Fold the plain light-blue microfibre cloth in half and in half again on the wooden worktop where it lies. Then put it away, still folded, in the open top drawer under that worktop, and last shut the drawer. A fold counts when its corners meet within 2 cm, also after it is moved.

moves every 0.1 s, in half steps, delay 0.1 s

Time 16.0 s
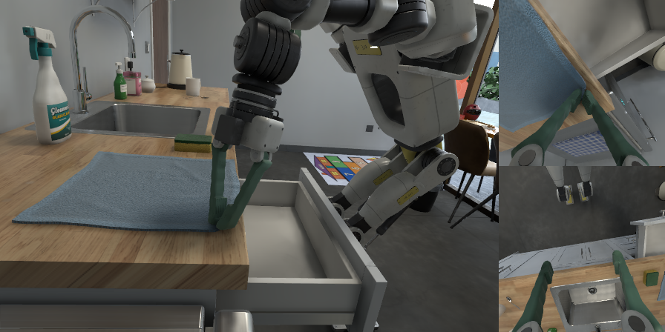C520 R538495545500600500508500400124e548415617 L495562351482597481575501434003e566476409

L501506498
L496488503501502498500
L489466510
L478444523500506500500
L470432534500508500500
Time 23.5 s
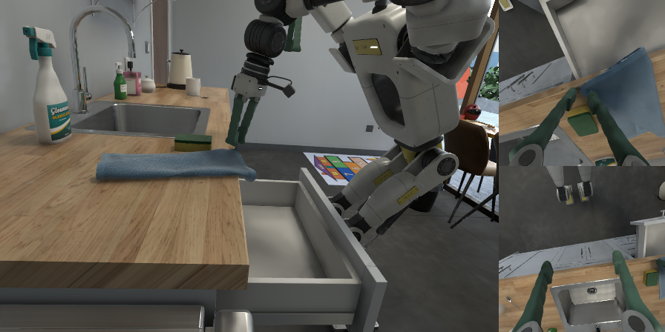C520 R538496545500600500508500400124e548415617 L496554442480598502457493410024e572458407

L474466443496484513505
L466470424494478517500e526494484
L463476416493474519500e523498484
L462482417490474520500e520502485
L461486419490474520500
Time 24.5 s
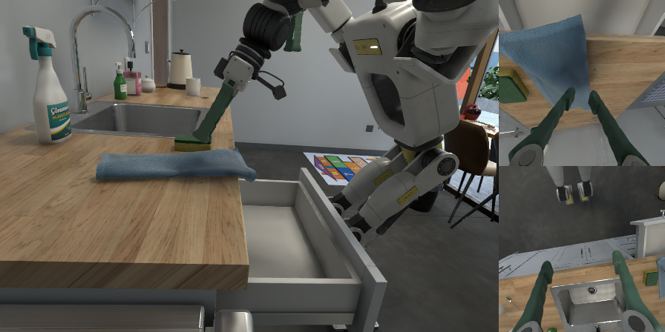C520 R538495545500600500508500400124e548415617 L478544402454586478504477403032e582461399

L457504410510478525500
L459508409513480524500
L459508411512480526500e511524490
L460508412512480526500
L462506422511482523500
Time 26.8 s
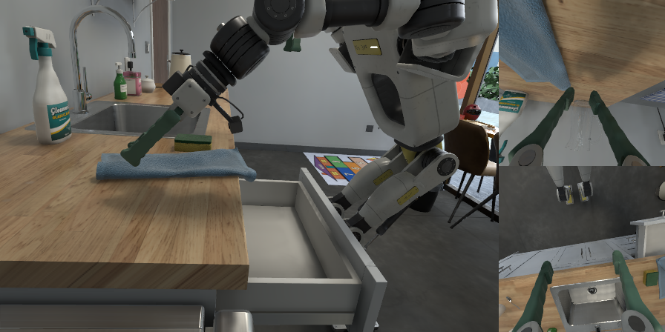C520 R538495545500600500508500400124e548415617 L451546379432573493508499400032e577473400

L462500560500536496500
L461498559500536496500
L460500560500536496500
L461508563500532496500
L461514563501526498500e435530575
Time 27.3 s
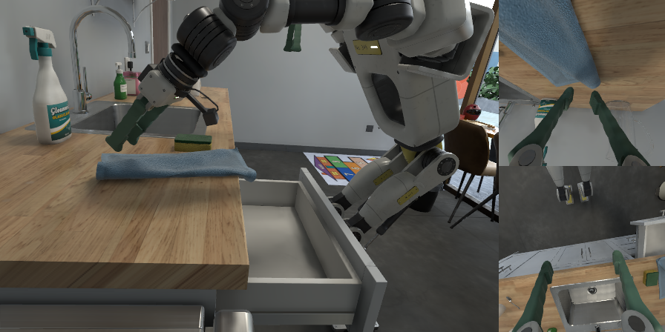C520 R538495545500600500508500400124e548415617 L440546396437576516474499403035e561474414

L468524553501516498500e454530558
L478526536e475522533
L490516517e493510510
Le501502498
hold
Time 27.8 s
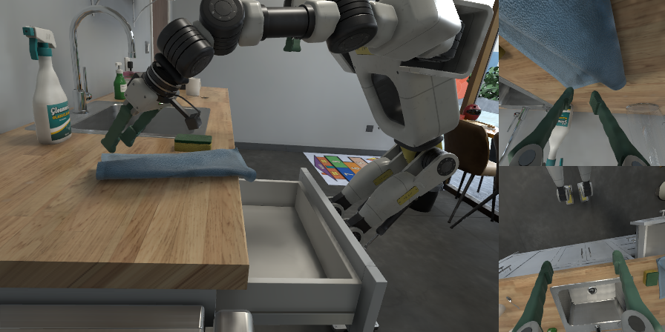C520 R538495545500600500508500400124e548415617 L434551406440577523465500406035e550480427

hold
hold
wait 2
L502498496
hold
hold
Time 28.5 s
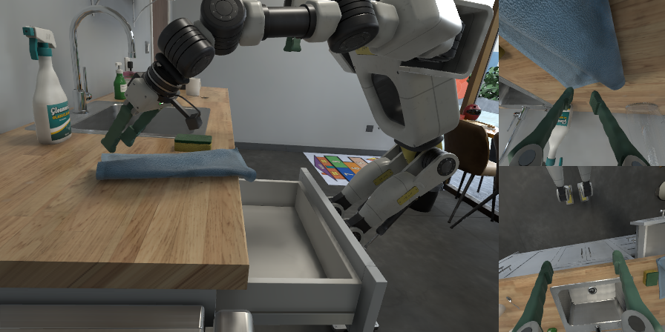C520 R538495545500600500508500400124e548415617 L434550406440577523465500406035e550480426

hold
L498514499
L498526499
L498530499
L498528499499500502500
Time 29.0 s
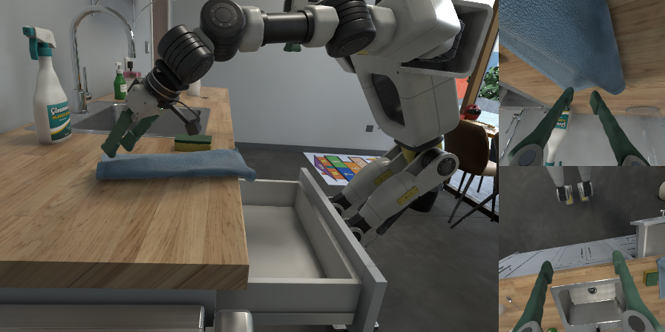C520 R538495545500600500508500400124e548415617 L434554405440577522465500406035e550482427

L498526499
L498520499
L500514500
hold
hold
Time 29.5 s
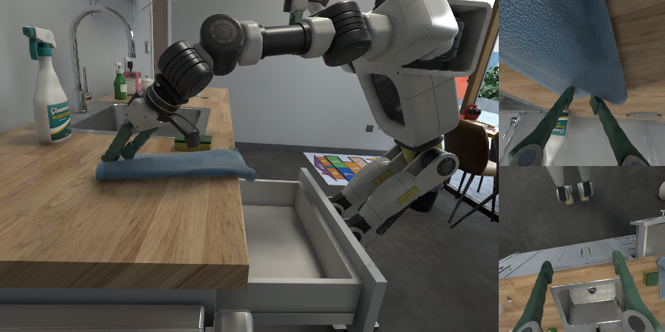C520 R538495545500600500508500400124e548415617 L434559405440577522465500406035e549487429

hold
L500500500500500500490
L500500500500500500490
L500502500500500500490
hold
L500500500500500500490
L500500500500500500490
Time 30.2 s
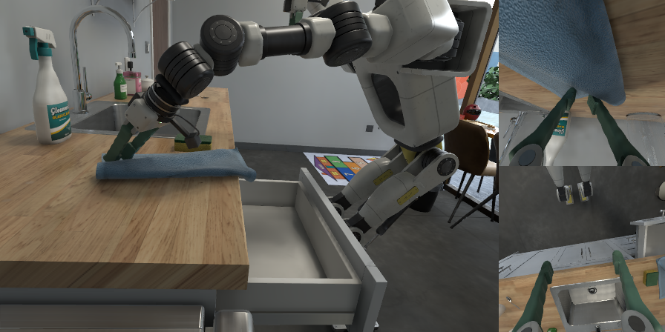C520 R538495545500600500508500400124e548415617 L434559405440577522465500406025e549487429

L500500500500500500490
L499500502500500500492
L500500500500500500493
L500500500
L500500500500500500495
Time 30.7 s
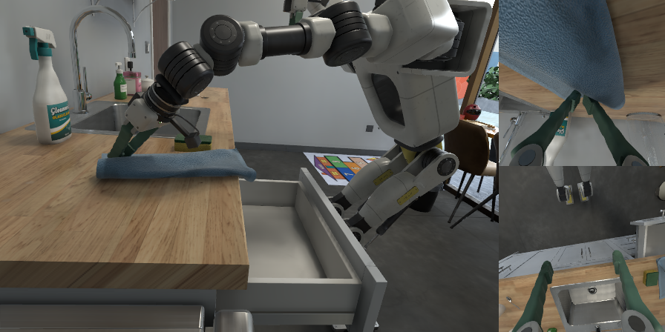C520 R538495545500600500508500400124e548415617 L434559405440577522465500406005e549487429

hold
hold
hold
hold
L500502500
hold
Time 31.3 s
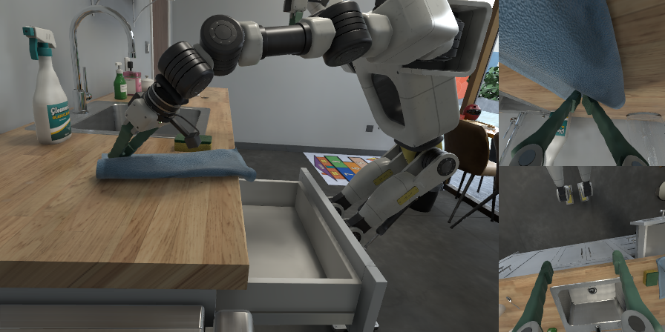C520 R538495545500600500508500400124e548415617 L434559405440577522465500406003e549487429

hold
hold
hold
hold
L500502500
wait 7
L496486503
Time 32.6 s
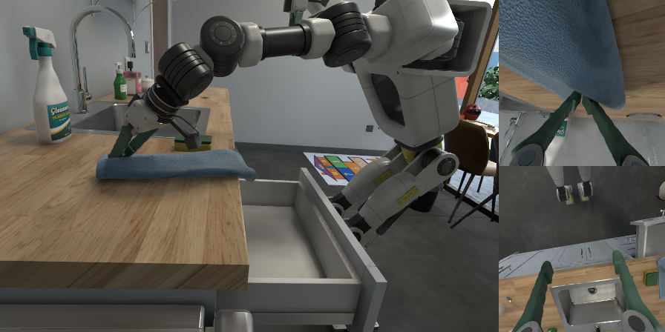C520 R538495545500600500508500400124e548415617 L434560405440577522465500406003e549487429

L494472504
L496460505501500498500
L496460505
L496474503
hold
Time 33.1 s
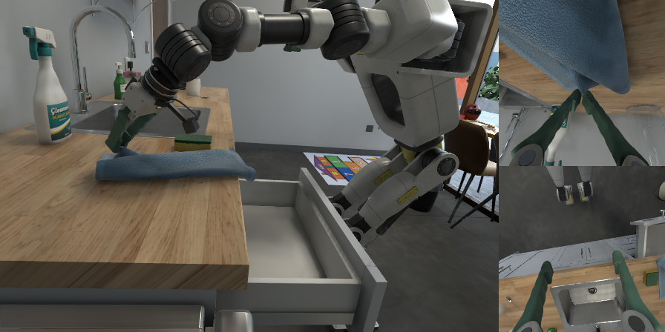C520 R538495545500600500508500400124e548415617 L433552406440577522465500406003e548483430

hold
hold
L492478507495500502500
L485454517488498503500
L479440525483498503500
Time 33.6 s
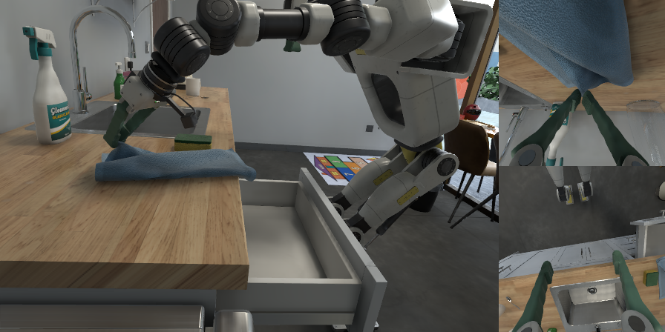C520 R538496545500600500508500400124e548415617 L431548407439577520465497406003e548481430

L477444529479498503500
L474474532476496504500
L474504530478496505500
L482512518485498504500
hold
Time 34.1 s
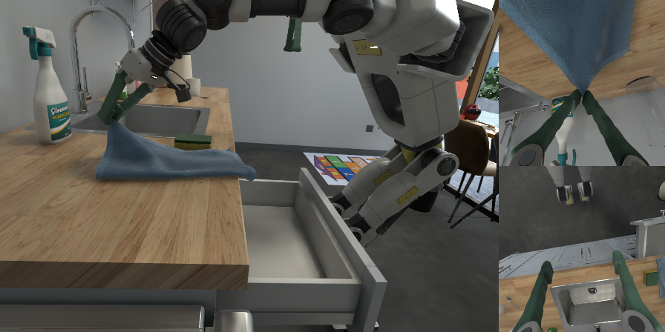C520 R538496545500600500508500400124e548415617 L425541415436577504468478408002e548470430

L500500500
hold
hold
L500502500
hold
hold
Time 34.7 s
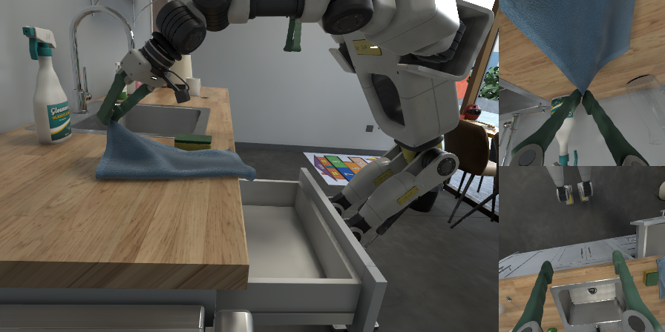C520 R538495545500600500508500400124e548415617 L425541415436577503468477408002e548470430

hold
hold
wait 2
L493518510
L488536521
L484546523
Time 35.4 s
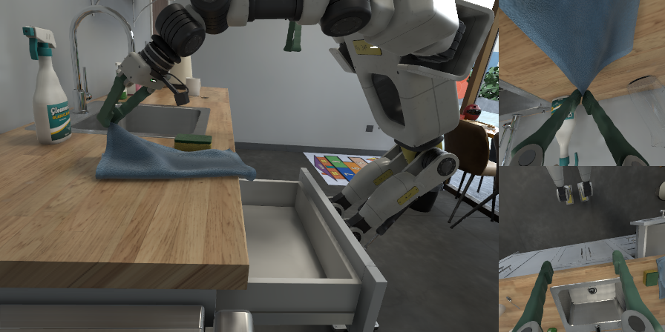C520 R538495545500600500508500400124e548415617 L424544417436577503468477408003e548471431

L485542517
L489540513
L493534505
L494528504
L494524504500500500521
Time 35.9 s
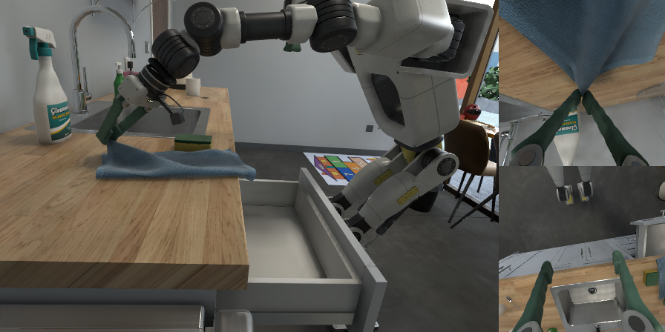C520 R538495545500600500508500400124e548415617 L421554420436577503468477408002e544480437

L494512504
L494500504
L494492504
L493492505e497494507
L491490505e497492507
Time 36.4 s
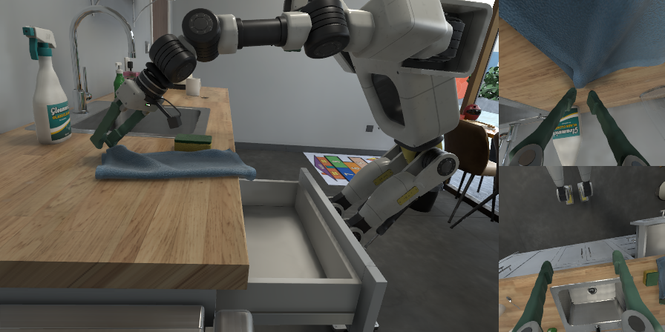C520 R538495545500600500508500400124e548415617 L419556421436577503468477408024e542483442

L494486504e496498513
L495478502e497494512
L500470500500500500503e501482498
L518452495490504497500e510454469
L537438491481510493508e525428448
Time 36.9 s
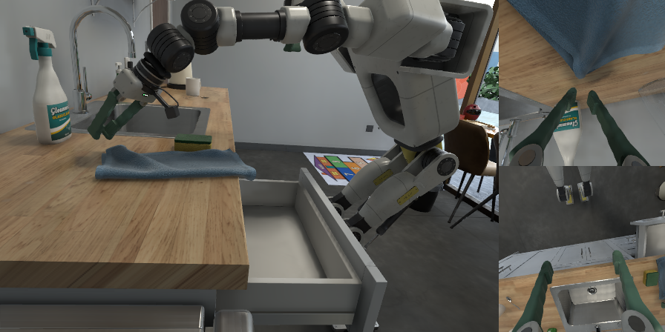C520 R538496545500600500508500400124e548415617 L418550422436577502468476408024e541481444

L550440489477516489500e528424451
L555460487474518485514e525434467
L551478487472518484500e520450476
Re500500500 L549490486471518486519e519464480
L551494487474520485500e519470480
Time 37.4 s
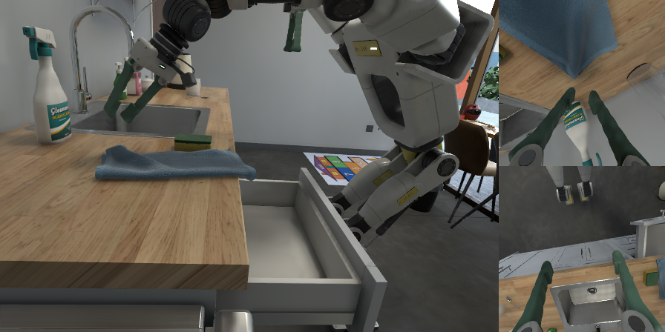C520 R538496545500600500508500400124e548415617 L432539419444583492451460422035e548463432

L549488486476520486503e517470484
L554506489477524482500e513482486
L550500489482526482500e517482484
L552508489487528480500e515492483
L553508488492528480500e511494486
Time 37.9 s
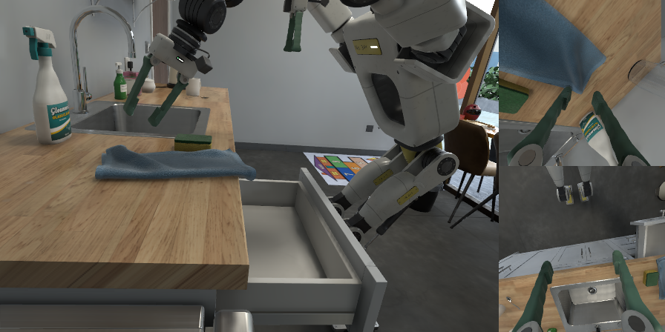C520 R538496545500600500508500400124e548415617 L445538415454587486430454445044e554457426

L552510489493528479500e513496486
L552510489492528480500e507498490
L549510490492528480500e508494493
L545508490493526481500e504498495
L535506492495518487500e502502496
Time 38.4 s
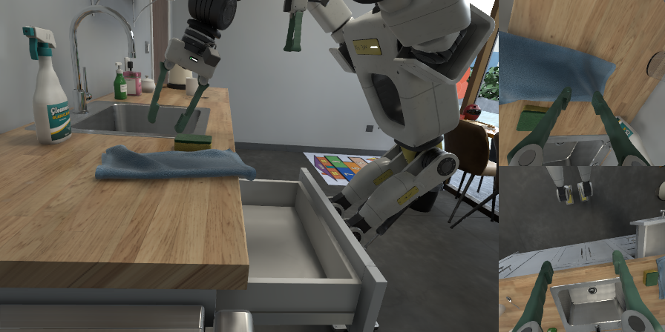C520 R538495545500600500508500400124e548415617 L459540412467594489411465470044e557455422

L522506495497512492500e502502496
L510504498498506495500e499500502
Le496502505
hold
hold
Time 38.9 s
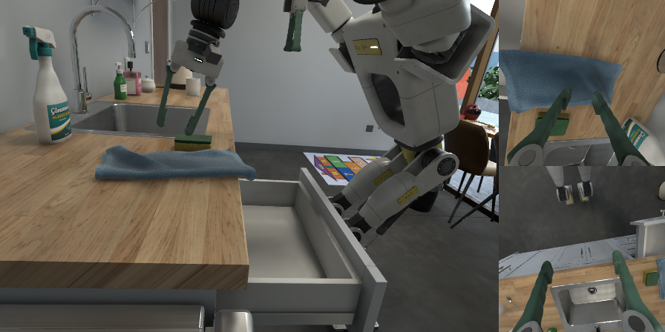C520 R538495545500600500508500400124e548415617 L463541412471595490407470477044e558456422

L515502514504508495500
L530506530507516490497
L542508542509522486500
L550510553511526486496
L553510557514530485500
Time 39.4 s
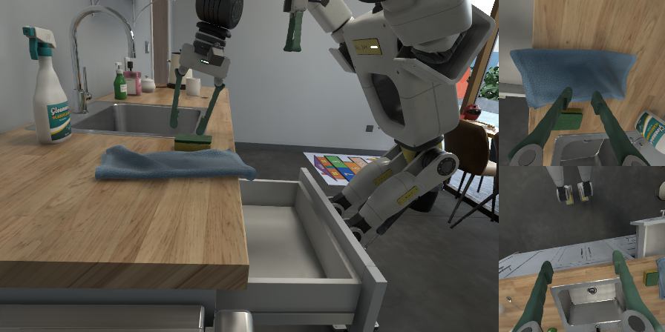C520 R538495545500600500508500400124e548415617 L470543419478598498403478488039e559455420

L555512556513530482500
L555512556513530482500
L555510556513528482497
L553510552513528482500
L547512549512526484500
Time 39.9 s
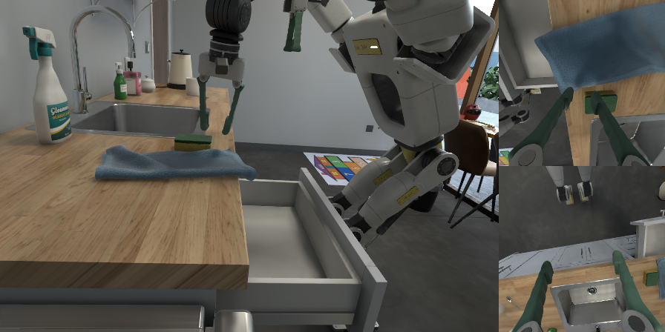C520 R538495545500600500508500400124e548415617 L485545434495599514401493514036e561455418

L535518537509520486500
L524524523507512490500
L512530512504506495500e494510504
L505534504
L502534501
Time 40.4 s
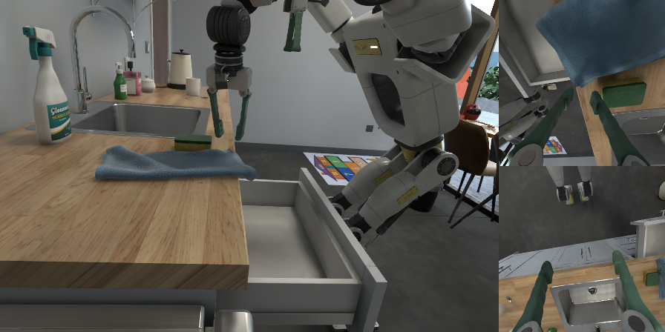C520 R538495545500600500508500400124e548415617 L492552441505598520404500527036e559456420

L501534498
L498530499
L498526499500500500500
L500516500
hold
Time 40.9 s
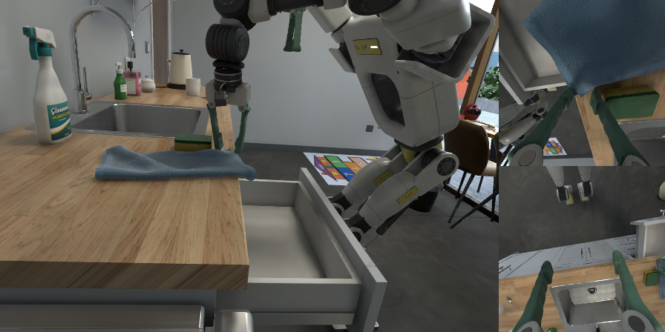C520 R538495545500600500508500400124e548415617 L492560441506598520404500527036e558461420

L500500500500500500497
L500500500500500500490
L500500500500500500490
L500502500500500500490
L500502500500500500490
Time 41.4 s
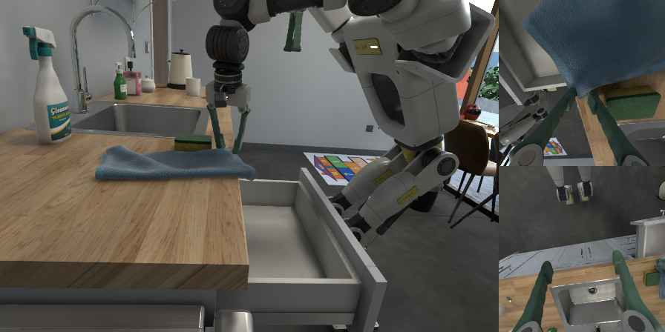C520 R538495545500600500508500400124e548415617 L492560441506598520404500527023e558461420

L500500500500500500491
L500500500500500500492
L500500500500500500495
hold
hold
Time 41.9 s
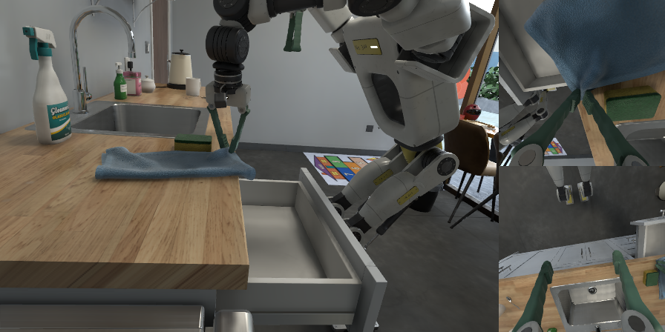C520 R538495545500600500508500400124e548415617 L492560441506598520404500527004e558462420

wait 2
L500500500500500500490
L500502500
hold
L500502500
hold
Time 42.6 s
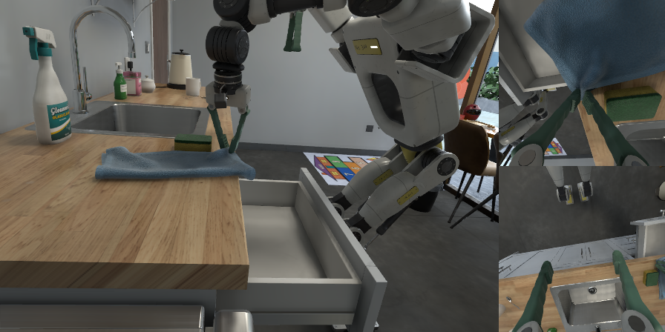C520 R538495545500600500508500400124e548415617 L492561441506598520404500527003e558462420

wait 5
L506496501500510500500
L514492502500518500500
L519494502500522500500
L517500502500522500500
L511502501500514500500
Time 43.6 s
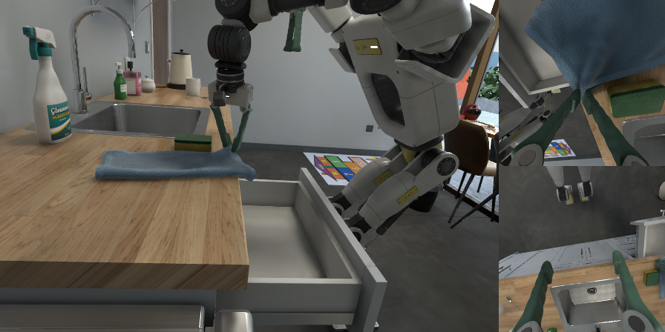C520 R538495545500600500508500400124e548415617 L495560442507598519407500537003e558460419

L504500502500506500521
L503498504
L504498506
L505498509
L504496511
